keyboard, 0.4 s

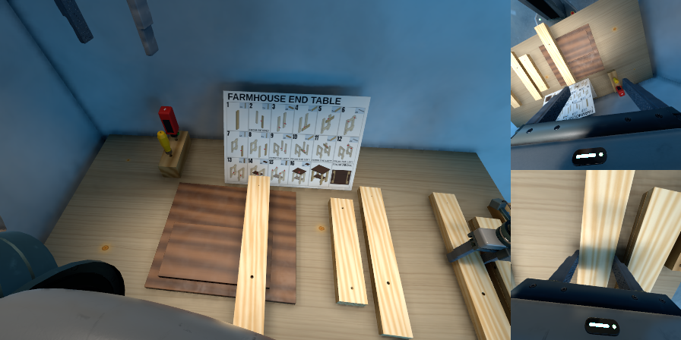R 647 779 242, 0 100 0, 99 0 -11, 74. L -244 211 446, 0 100 0, -95 0 32, 128. Base. Head 19 53. Camera 801, 0 80 60, 100 0 0

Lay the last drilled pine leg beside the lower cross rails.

R> a1 f3 x10
